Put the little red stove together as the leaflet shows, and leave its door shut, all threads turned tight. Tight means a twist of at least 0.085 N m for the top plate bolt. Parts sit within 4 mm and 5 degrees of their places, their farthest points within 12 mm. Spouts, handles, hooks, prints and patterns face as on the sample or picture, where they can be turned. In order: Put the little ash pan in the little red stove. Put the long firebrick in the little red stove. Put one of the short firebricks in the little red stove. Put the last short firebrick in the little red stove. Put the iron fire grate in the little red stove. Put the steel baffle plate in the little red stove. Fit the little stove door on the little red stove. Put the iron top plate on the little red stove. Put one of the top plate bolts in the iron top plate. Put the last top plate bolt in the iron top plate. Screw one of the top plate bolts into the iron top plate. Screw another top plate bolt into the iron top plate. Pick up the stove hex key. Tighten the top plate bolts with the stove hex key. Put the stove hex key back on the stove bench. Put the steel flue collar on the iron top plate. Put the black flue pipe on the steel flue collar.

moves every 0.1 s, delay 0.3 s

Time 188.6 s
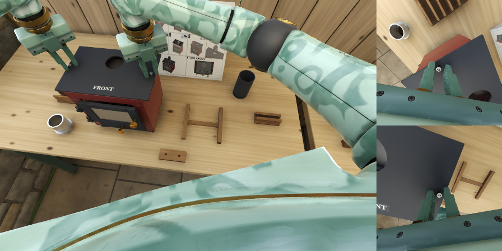C564 R471602342500600500588500547018e540558320 L411602350500600500574501567019e394544280 E486564

R500499500500451500500 L500500500500451500500
R500500500500469500500 L501499500500469500500
L500499499500488500500
hold
hold
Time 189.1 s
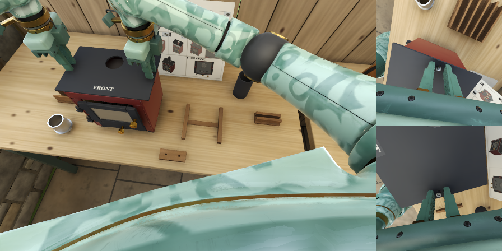C564 R472601342501600500515500599018e538563317 L410602351500600500491500600019e394541280 E486564

R500499499500500500481 L500499499500501500481
hold
hold
hold
R500500501500504500500 L501500500500503500500
R500500501500522500500 L501500500500522500500e500499500
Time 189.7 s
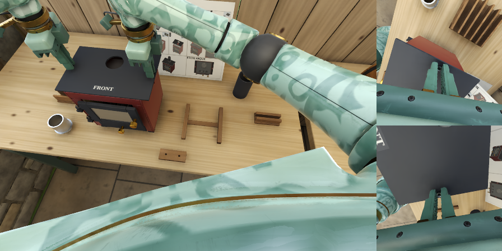C564 R471602342501600500512500599009e538564317 L410602350500600500487500599009e394540280 E486564

R500500500500541500500 L501500500500542500500
R500500500501550500500 L501500500500552500500
R500500500501552500500 L501500500500553499500
R500500500500553500500 L501500500500553499500
R500500500500552500500 L501500500500553500500
